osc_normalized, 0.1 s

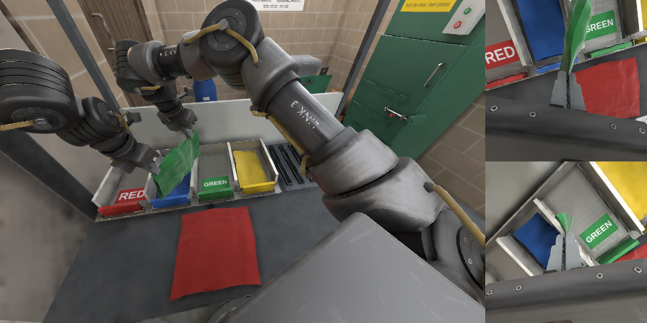R 669 -142 219, 22 -26 -94, -76 -65 0, 2. L 543 4 218, 21 -26 -94, -76 -65 0, 2. Base. Head -32 43. Camera 123 -44 564, 62 -38 -68, -52 -85 0

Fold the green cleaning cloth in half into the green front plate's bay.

[-0.002, -0.001, -0.003, 0.000, 0.000, 0.000, 0.90, 0.000, 0.000, 0.000, 0.000, 0.000, 0.000, 1.00, 0.076, -0.002, -0.075, 0.000, 0.000]
